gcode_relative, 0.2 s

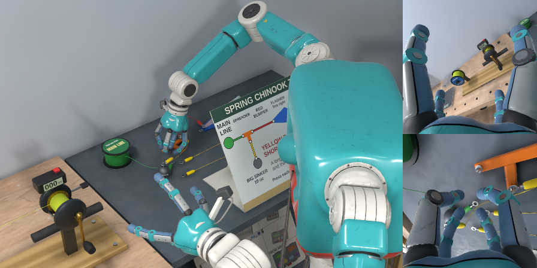R 457 -403 44, 24 16 -96, -94 28 -20, 29, tips 0 -20 123, 22 0 124, 0 22 124, -20 0 123. L 393 322 431, 66 -75 -7, -74 -67 5, 126, tips 0 73 123, 73 0 123, 0 -73 123, -73 0 123. Base. Camera 278 1261 1258, 4 -82 -57, -100 -3 -3

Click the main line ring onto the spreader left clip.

T1 G91 G1 X-0.2 Y7.3 Z14.0 A-0.3 B2.5 C-12.9 S26.4
T1 M100 (index) -0.9 0.0 -0.3
